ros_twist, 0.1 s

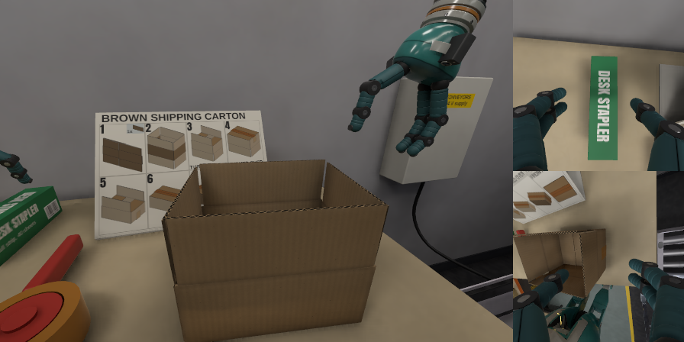R 518 -203 247, -4 36 -93, 10 -93 -36, 87, tips 0 -52 146, 12 51 147, -12 52 147. L 587 556 138, 41 11 -91, 28 -96 0, 92, tips 0 55 146, 12 -54 147, -12 -54 147. Base. Head 0 20. Camera 202 0 300, 94 0 -34, 0 -100 0

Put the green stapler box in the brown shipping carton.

right_twist: {linear: {x: 0.000, y: 0.000, z: 0.000}, angular: {x: 0.00, y: 0.00, z: 0.00}}
right_gripper: {position: 0.086}
right_thumb: {thumb_x: 0.000, thumb_y: 0.000, thumb_z: 0.000}
right_index: {index_x: 0.000, index_y: 0.000, index_z: 0.000}
right_middle: {middle_x: 0.000, middle_y: 0.000, middle_z: 0.000}
left_twist: {linear: {x: 0.000, y: 0.000, z: 0.000}, angular: {x: 0.00, y: 0.00, z: 0.00}}
left_gripper: {position: 0.092}
left_thumb: {thumb_x: 0.000, thumb_y: 0.000, thumb_z: 0.000}
left_index: {index_x: 0.000, index_y: 0.000, index_z: 0.000}
left_middle: {middle_x: 0.000, middle_y: 0.000, middle_z: 0.000}
cmd_vel: {linear: {x: 0.000, y: 0.000}, angular: {z: 0.00}}
head: {pan: 0.00, tilt: 0.00}
